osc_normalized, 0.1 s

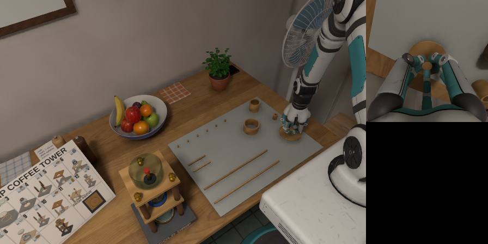R 427 -270 43, 0 0 -100, 95 -31 0, 20, tips 0 -17 148, 17 -5 148, 11 15 148, -11 15 148, -17 -5 148. Base. Camera -6 464 949, 62 -29 -73, -51 -85 -10

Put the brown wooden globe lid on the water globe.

[0.000, 0.000, 0.000, 0.000, 0.000, 0.000, 0.96, 0.000, 0.022, -0.016, -0.030, 0.010, -0.025, -0.020, -0.026, -0.023, 0.019, -0.026, -0.023, 0.030, 0.013, -0.025, 0.000, 0.000, 0.000]
